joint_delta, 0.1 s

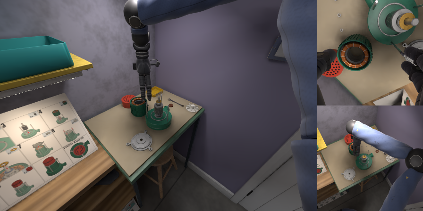R joints 130 19 -118 100 -70 35 -14, 748 -28 197, -1 0 -100, -100 -4 1, 124, tips 0 -74 176, 15 73 178, -15 73 178. Torso joints 525. Base. Head -8 36. Camera 143 -16 535, 80 -12 -60, -15 -99 0

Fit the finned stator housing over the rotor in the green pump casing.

R484479499474505491499500t500500500i500500500m500500500 B500500500 E500500
